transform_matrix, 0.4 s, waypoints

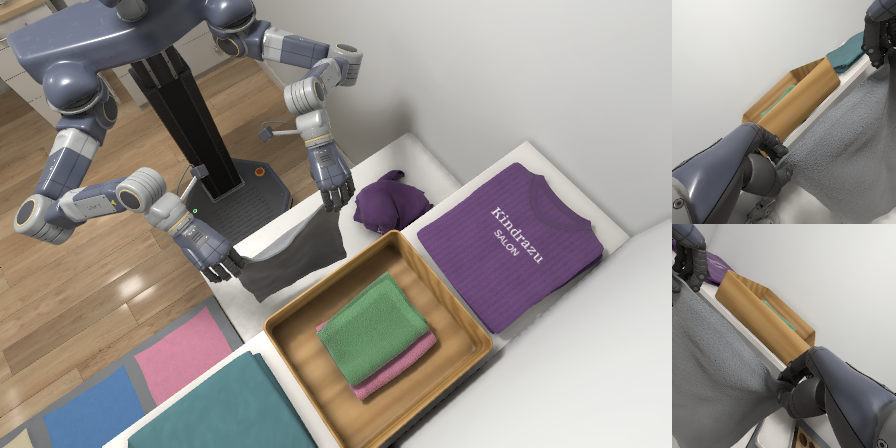R 633 -124 442, 33 9 -94, 90 25 34, 0, tips 16 44 122, 22 57 126, 4 56 125, -13 50 122, -28 52 109. L 634 124 442, 32 -8 -94, -91 25 -33, 0, tips 15 -43 122, 21 -58 125, 4 -57 124, -13 -54 121, -28 -56 109. Base. Camera 960 -88 1286, -30 21 -93, 58 81 0
right matrix: -0.265 0.905 0.333 0.633 0.964 0.250 0.089 -0.124 -0.003 0.345 -0.939 0.442; gripper: 0.000; thumb: 0.016 0.044 0.122; index: 0.022 0.057 0.126; middle: 0.004 0.056 0.125; ring: -0.013 0.050 0.122; little: -0.028 0.052 0.109
left matrix: -0.262 -0.909 0.324 0.634 -0.965 0.249 -0.082 0.124 -0.006 -0.334 -0.943 0.442; gripper: 0.000; thumb: 0.015 -0.043 0.122; index: 0.021 -0.058 0.125; middle: 0.004 -0.057 0.124; ring: -0.013 -0.054 0.121; little: -0.028 -0.056 0.109
base: 0.000 0.000 0.000

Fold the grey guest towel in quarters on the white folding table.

right matrix: -0.265 0.908 0.325 0.633 0.964 0.249 0.092 -0.125 0.002 0.337 -0.941 0.428; thumb: 0.017 0.058 0.116; index: 0.020 0.043 0.121; middle: 0.004 0.051 0.122
left matrix: -0.262 -0.909 0.324 0.635 -0.965 0.249 -0.083 0.126 -0.005 -0.335 -0.942 0.428; thumb: 0.017 -0.056 0.116; index: 0.020 -0.049 0.121; middle: 0.004 -0.054 0.123; ring: -0.013 -0.055 0.121; little: -0.028 -0.057 0.109
